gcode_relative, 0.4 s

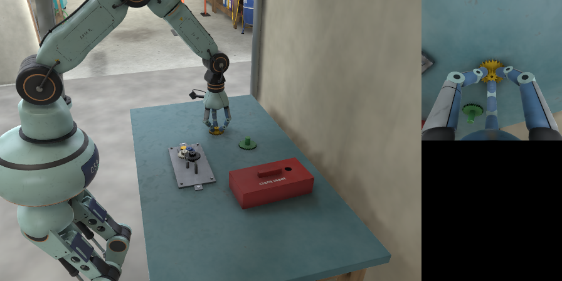R 485 183 21, 0 0 -100, 77 64 0, 19, tips 0 -17 147, 15 9 146, -15 9 146. Base. Camera 479 -941 648, -1 85 -52, 100 0 -2

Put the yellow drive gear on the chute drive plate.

G91 G1 X-11.1 Y-27.4 Z28.6 A0.0 B-0.4 C0.5 S3.5
